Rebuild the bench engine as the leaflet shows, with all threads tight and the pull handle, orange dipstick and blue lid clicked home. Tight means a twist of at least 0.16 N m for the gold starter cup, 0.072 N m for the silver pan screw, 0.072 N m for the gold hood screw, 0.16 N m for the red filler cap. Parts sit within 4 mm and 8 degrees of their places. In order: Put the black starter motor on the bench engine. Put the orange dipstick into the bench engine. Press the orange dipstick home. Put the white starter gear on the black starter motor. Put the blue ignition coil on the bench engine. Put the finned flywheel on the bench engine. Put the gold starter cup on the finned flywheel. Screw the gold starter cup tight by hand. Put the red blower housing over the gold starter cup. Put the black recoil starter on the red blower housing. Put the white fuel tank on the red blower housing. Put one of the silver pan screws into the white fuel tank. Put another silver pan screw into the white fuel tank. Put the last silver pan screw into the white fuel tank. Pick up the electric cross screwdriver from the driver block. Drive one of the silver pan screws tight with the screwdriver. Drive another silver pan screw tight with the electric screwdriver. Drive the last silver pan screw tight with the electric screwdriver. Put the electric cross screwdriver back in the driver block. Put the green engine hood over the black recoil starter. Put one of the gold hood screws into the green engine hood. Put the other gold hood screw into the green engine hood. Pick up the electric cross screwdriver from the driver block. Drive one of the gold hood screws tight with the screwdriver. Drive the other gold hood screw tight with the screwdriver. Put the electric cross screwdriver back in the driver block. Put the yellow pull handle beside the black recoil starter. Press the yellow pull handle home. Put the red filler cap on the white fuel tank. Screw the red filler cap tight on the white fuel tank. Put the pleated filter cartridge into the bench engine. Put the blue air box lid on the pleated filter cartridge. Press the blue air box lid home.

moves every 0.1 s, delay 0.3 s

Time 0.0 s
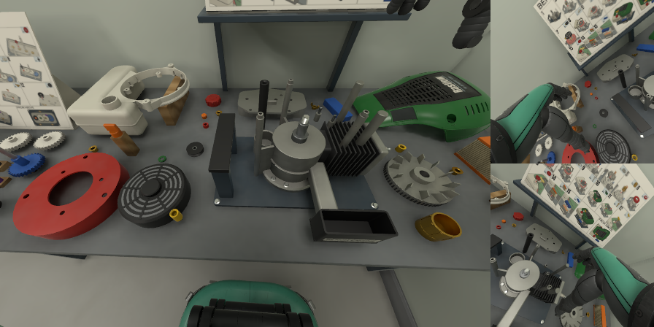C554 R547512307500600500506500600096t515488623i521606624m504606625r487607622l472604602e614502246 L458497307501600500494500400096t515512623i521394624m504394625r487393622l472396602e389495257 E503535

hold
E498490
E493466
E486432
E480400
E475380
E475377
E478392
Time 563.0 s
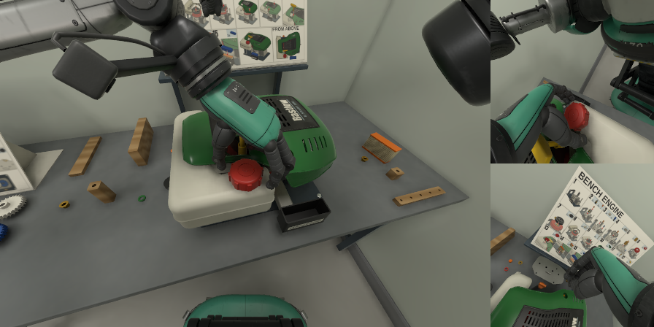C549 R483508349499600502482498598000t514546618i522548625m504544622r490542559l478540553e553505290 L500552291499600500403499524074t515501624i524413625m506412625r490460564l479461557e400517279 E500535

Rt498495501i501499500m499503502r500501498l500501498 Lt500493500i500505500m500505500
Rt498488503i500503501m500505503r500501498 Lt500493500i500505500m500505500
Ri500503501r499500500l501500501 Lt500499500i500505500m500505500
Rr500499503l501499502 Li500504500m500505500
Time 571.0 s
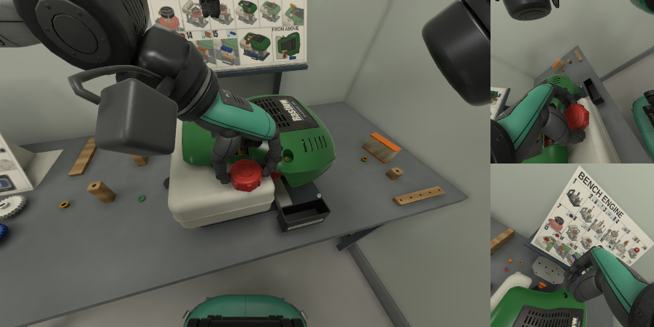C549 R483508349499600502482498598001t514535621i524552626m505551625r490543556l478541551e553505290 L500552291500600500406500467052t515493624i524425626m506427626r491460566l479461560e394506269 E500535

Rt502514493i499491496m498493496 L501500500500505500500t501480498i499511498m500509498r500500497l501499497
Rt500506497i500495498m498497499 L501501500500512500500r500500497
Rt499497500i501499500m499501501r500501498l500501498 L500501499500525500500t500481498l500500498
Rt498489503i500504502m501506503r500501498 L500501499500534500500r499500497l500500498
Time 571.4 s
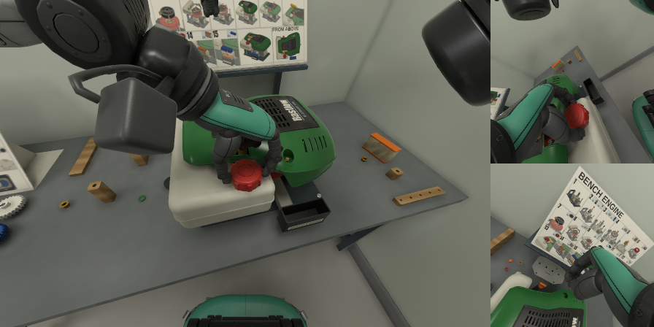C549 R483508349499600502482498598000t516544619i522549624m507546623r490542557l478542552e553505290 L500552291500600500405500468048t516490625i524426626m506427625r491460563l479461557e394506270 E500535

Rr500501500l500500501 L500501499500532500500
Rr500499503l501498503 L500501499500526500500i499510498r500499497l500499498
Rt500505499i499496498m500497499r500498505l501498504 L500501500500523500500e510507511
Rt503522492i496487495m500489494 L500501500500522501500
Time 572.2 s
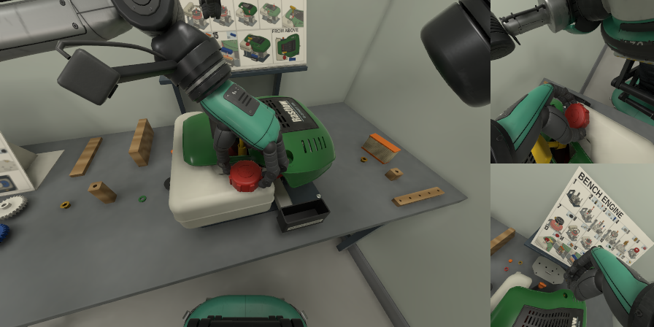C549 R483509349499600502482498598000t515544619i524547625m503545623r490542559l478541553e553506290 L500553291500600501407500537048t518490625i524426625m506428625r491459558l479459552e399516279 E500535

Rt499500499i500497499m499500500l500501498 L500501499500516501500e512501508
Rt498492502i500501501m500503502r499501498l500501498 L500500500500494500500
Rt498488503i501503501m501505503r499501498 L500499500500488500500
Rr500500501l501499501 Lt494480498r500499499
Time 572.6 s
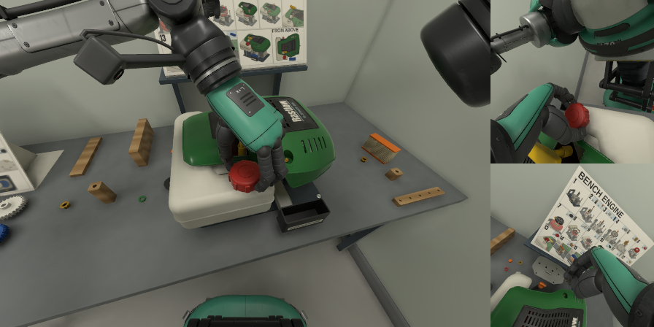C549 R483509349499600502482498598000t516547618i524548624m505545622r490543557l478542552e553506290 L500552291501600500420500560048t519489624i524426625m506428625r490458557l478459551e404520283 E500535

Rm500504502r500499503l501498503 Lt498481498
Rt499497502r500498504 L501500501
Rt502514496i497493497m500494496r500499503l501499503
Rt504529488i495485494m499486492
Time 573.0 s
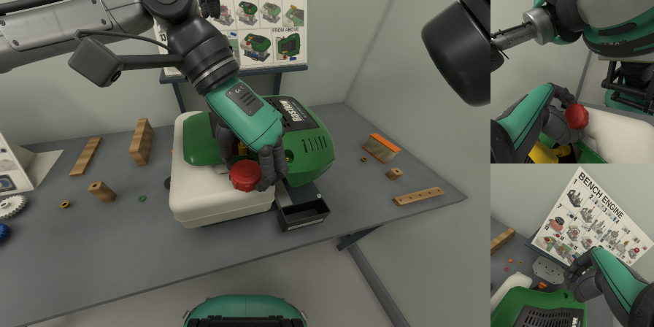C549 R483508349499600502482498598000t514536621i525551625m505549625r490543556l478542551e553506290 L500552290501600500417500555048t514490624i524427625m507427625r490457556l478459551e403519282 E500535

Rt506534482i494482491m499484489r500501499l500500499 Lt499484499i499507499m500507498
Rt503523489i495490495m499488493r500501497 Lt499494500i500503500m500503500
Rt502513493i496495497m498492495l500501498 Lt500501500i500499500m500499500
Rt501505497i499498499m498496498r500501498l500501498 Lt500501500i500499500
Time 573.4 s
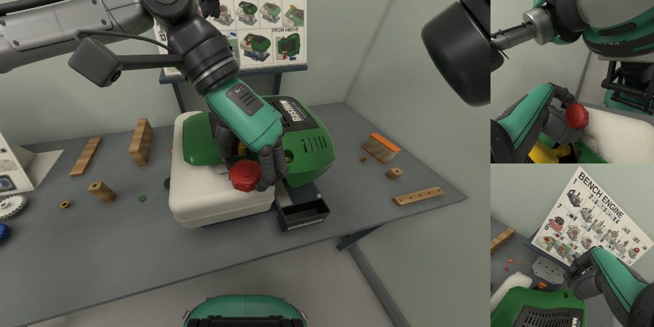C549 R483508349499600502482498598000t515544619i525545624m506547623r490542559l479540554e553506290 L500552291500600500417500555048t515490624i524427625m507427625r490457556l478459551e403519282 E500535

Rt499497500i500502501m498500500r500501498l500501498 Lt499502500i500498500m500498500
Rt499491502i501504502m499503502r500501498l500501498 Lt499502500i500498500m500498500
Rr499500500l501500500 L500499500t499504500i499494500m500494500r500500501l500500501
Rr500499502l501499502 L500493500t500506500i499487500m500488500r500502504l500501504
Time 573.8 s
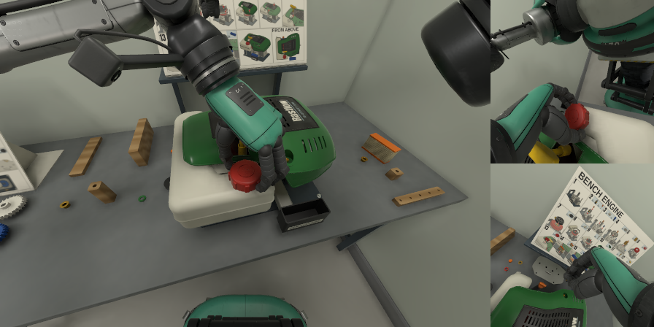C549 R483508349499600502482498598000t515544619i524547624m505547624r490543556l478541551e553506290 L500552291500600500417500555051t515492624i525425626m507426626r490457556l478459551e403519282 E500535

Rt501510497i498493497m500495497r500498504l501499504 L500486500t500504500i499490500r500501504l501503504
Rt503526489i495486493m499487492r500499503 L500478500t501500500r500502507l501502505
Rt505533483i494483491m499483489r500500501l500500501 L500473499t500497500l500500503
Rt504523488i495490494m498489492r500501497l500501498 L501476499r500500504l500500503
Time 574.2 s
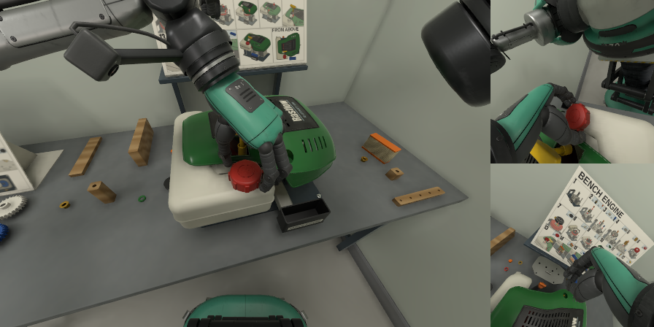C549 R483508349499600502482498598000t514536621i525551626m505550625r490543557l478541551e553506290 L500550291500600500417500555065t515497625i524416626m507417626r490458558l478459553e404518282 E500535

Rt502514493i497494497m497493495r500501497 L500485500t500498500r500500502l500500503
Rt501506497i500496499m497497498 L500492500r500500502l500500502
Rt500497501i501500501m498501501r500501498l500501498 Lt500499500l501500502
Rt499490503i500503502m501504503r500501498
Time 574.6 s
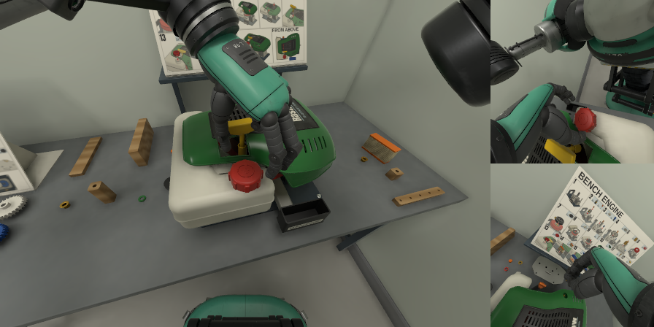C549 R483508349499600502482498598000t515544620i523548624m507547624r490543557l478541552e553506290 L500541291500600500417500555067t515495625i524413626m507413626r490459564l478461557e405515282 E500535

Rr499500500l500499500
Ri501503501r500499502l500499501
Rt500495502i501508502m500499498r500499502
Rt500483504i501523504m500491486l501500501
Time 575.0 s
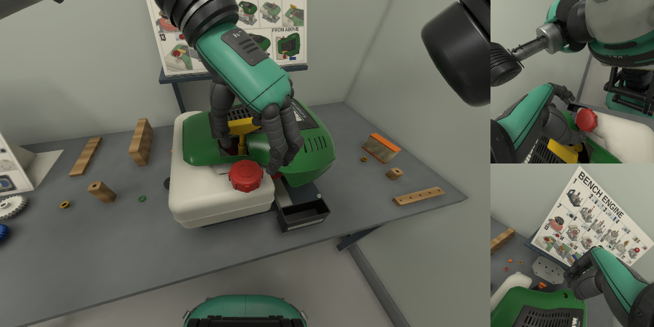C549 R483508349499600502482498598000t515542620i525549625m504548624r490543555l478543550e553506290 L500540291500600500417500555066t515494625i524413626m507413626r490460566l479461560e405514282 E500535

Rt500466504i497540502m500488467r500499504l501500501
Rt500459500i492546498m500495459l501498505
Rt501469498i493532496m500503466r500498507l500499504
Ri495520495m502505482l501498506
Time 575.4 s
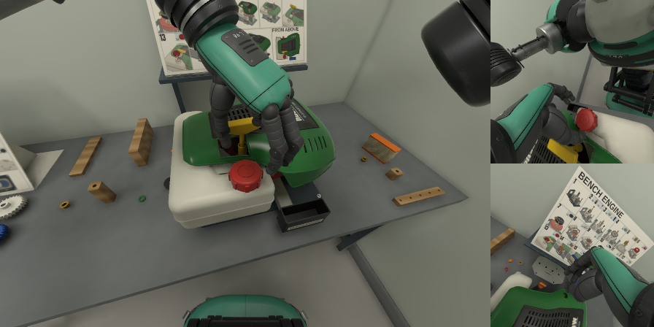C549 R483508349499600502482498598011t514527625i525562628m505543617r490542557l478541551e553506290 L500540291500600500417500555066t515494625i524413626m507413626r490459566l479461560e405514282 E500535

Rt501492498i497509497m501502495r500499505
Ri497504498m501501497r500500502
Rr500500501l500500502
hold
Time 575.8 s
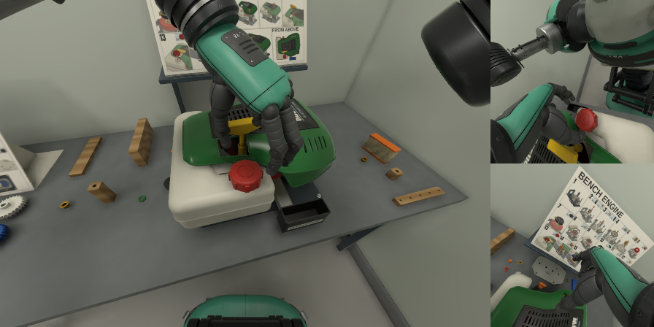C549 R483508349499600502482498598068t515490624i518603625m505543576r490540564l479539557e553506290 L500540291500600500417500555066t515494625i524413626m507413626r490459566l479461560e405514282 E500535

B497495494
Ri500501500 B493486482
B487475469
B481465458
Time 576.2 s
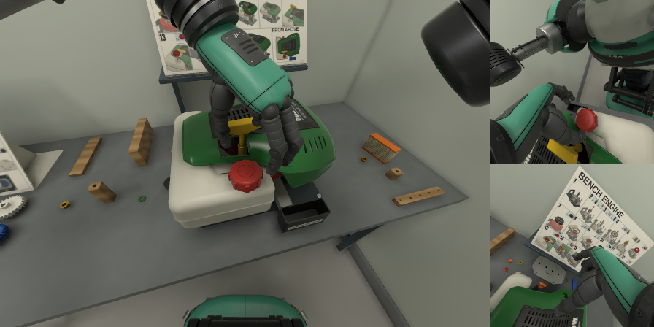C549 R483508349499600502482498598072t515488623i515605624m506544574r490540566l479539560e553506290 L500540291500600500417500555066t515494625i524413626m507413626r490459566l479461560e405514282 E500535

B477459451
B475456447
B476457446
B478460450
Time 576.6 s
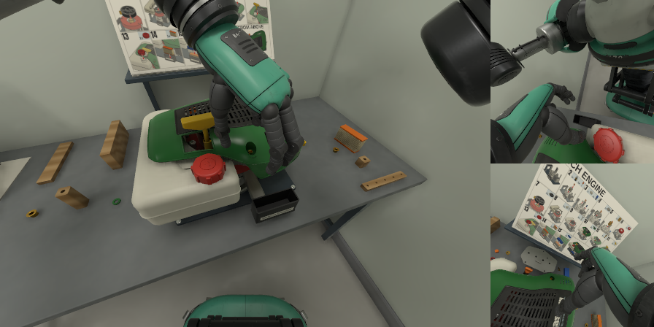C549 R483509349499600501482498598072t515488623i515606624m506544574r490540566l479539560e549505291 L500540291501600500417501555066t515494625i524413626m507413626r490459566l479461560e402514281 E500536

B481466458
B486474468
B492485480
hold
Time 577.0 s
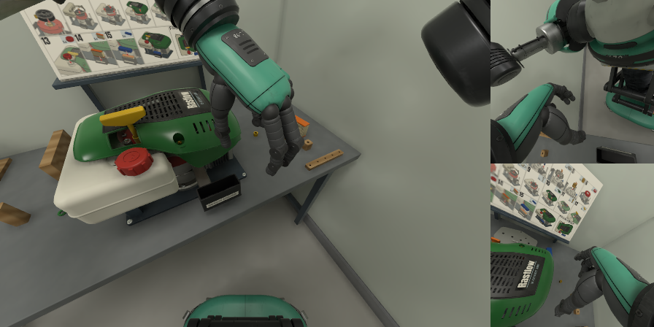C549 R483508349498600502482498598072t515488623i515606624m506544574r490540566l479539560e549506292 L500540291500600500417500555066t515494625i524413626m507413626r490459566l479461560e402514282 E500535

hold
hold
hold
hold
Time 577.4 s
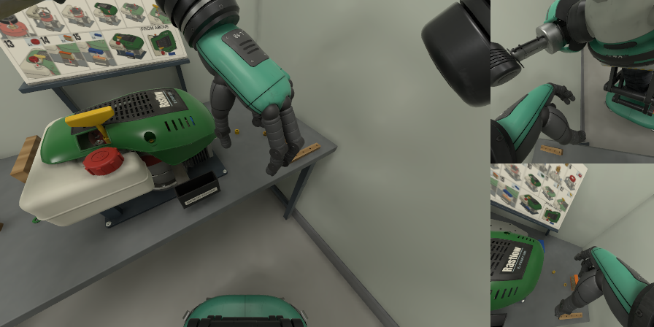C549 R483508349498600502482498598072t515488623i515606624m506544574r490540566l479539560e552506290 L500540291500600500417500555066t515494625i524413626m507413626r490459566l479461560e405514283 E500535

hold
hold
hold
hold
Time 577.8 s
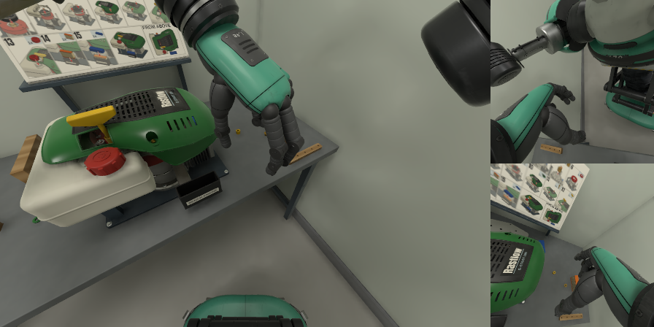C549 R483508349499600502482498598072t515488623i515606624m506544574r490540566l479539560e552506290 L500540291500600500417500555066t515494625i524413626m507413626r490459566l479461560e405514283 E500535

hold
R508506505500503502500t500507502i500498501
R517514512501507503500t500512502i500493502
R526524520501512505500t500516501i500489501
